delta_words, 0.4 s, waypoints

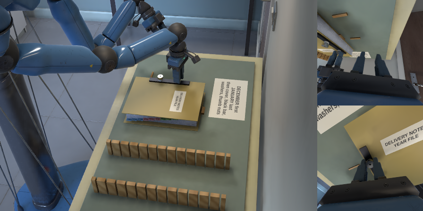R 19 1117 1372, -1 100 0, -46 -1 -89, 21. L -27 1067 1592, 55 77 -34, 53 0 85, 31. Base. Camera 1214, -4 68 73, 100 6 0

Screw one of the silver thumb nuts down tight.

R right 0 cw 16 close 21 L away 1 B500500500
